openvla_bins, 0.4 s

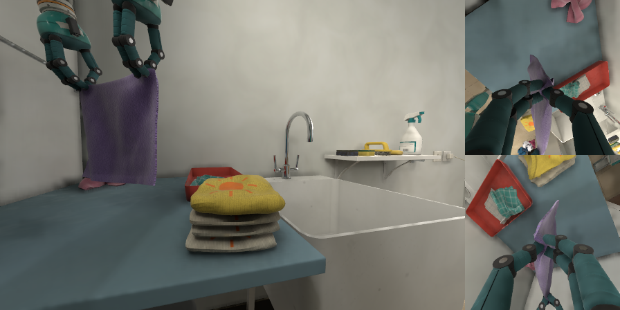R -184 -178 323, -9 94 33, -36 28 -89, 0, tips 0 -6 145, 12 8 145, -12 7 148. L -379 -178 393, 16 96 22, 33 -26 91, 0, tips 0 8 145, 12 -7 144, -12 -5 146. Base. Head -3 3. Camera 160, 0 -100 -5

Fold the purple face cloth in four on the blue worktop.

131 152 143 129 131 130 0 128 128 128 128 128 128 128 128 128 131 152 145 127 132 129 0 128 128 128 128 128 128 128 128 128 128 128 128 128 128
